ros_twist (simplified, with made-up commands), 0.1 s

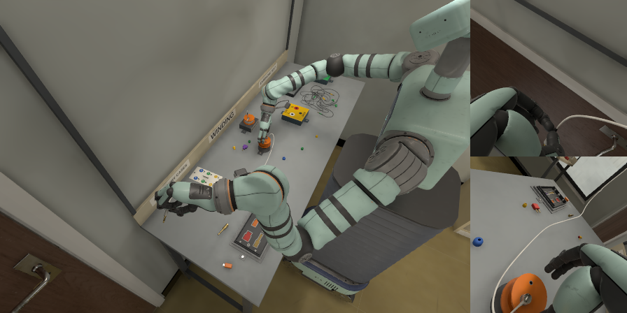R 498 3 81, 1 -2 -100, -14 99 -2, 61, tips 13 3 104, 18 75 105, 3 76 105. L 416 622 462, 51 48 -71, -63 -34 -69, 0, tips 15 -31 91, 16 -45 92, 5 -37 56. Base. Camera 164 737 906, 36 -52 -77, -85 -53 -3

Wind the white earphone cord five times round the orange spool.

right_twist: {linear: {x: -0.003, y: 0.005, z: 0.005}, angular: {x: -0.02, y: -0.03, z: -1.73}}
right_gripper: {position: 0.060}
right_thumb: {thumb_x: 0.000, thumb_y: 0.000, thumb_z: 0.000}
right_index: {index_x: 0.000, index_y: 0.000, index_z: 0.000}
right_middle: {middle_x: 0.000, middle_y: 0.000, middle_z: 0.000}
left_twist: {linear: {x: 0.000, y: 0.000, z: 0.000}, angular: {x: 0.00, y: 0.00, z: 0.00}}
left_gripper: {position: 0.000}
left_thumb: {thumb_x: 0.000, thumb_y: 0.000, thumb_z: 0.000}
left_index: {index_x: 0.000, index_y: 0.000, index_z: 0.000}
left_middle: {middle_x: 0.000, middle_y: 0.000, middle_z: 0.000}
cmd_vel: {linear: {x: 0.000, y: 0.000}, angular: {z: 0.00}}
